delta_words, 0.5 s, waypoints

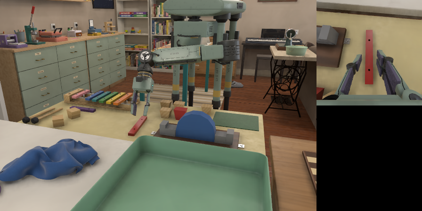R -83 409 1061, -13 85 -52, -97 0 24, 40. Base. Camera 471, 0 34 94, 100 0 0

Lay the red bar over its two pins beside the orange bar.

R left 4 down 31 near 19 B500500500
